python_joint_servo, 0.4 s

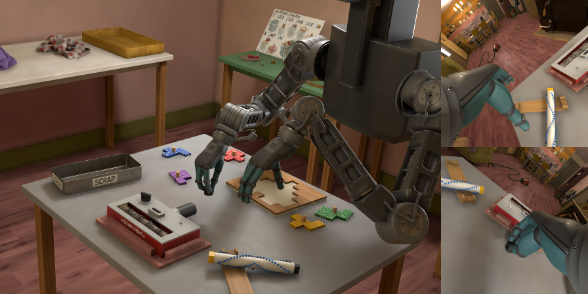R joints -8 41 -16 133 23 -73 25, 413 -214 102, 0 0 -100, 97 24 0, 5, tips 15 37 124, 24 56 125, 6 58 125, -10 43 56. L joints 31 21 -32 128 15 -111 40, 479 119 262, 0 0 -100, -100 0 0, 96, tips 15 12 123, 21 -106 124, 4 -106 125, -13 -107 122. Torso joints 477. Base. Camera 1324 1178 947, -51 -76 -39, -84 54 6
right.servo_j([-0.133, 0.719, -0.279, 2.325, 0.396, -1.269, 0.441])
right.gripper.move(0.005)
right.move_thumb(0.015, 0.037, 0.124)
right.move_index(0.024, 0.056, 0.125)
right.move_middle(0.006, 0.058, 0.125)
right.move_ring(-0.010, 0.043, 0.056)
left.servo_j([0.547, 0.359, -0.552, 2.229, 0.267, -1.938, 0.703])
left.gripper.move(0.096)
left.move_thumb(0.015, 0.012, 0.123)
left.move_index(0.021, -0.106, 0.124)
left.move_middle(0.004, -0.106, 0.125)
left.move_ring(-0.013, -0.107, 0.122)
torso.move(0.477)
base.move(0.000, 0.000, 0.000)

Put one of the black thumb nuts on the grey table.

right.servo_j([-0.239, 0.677, -0.310, 2.240, 0.248, -1.134, 0.495])
right.gripper.move(0.000)
right.move_thumb(0.016, 0.048, 0.120)
right.move_index(0.022, 0.049, 0.123)
right.move_middle(0.006, 0.053, 0.123)
left.servo_j([0.547, 0.358, -0.553, 2.229, 0.266, -1.938, 0.703])
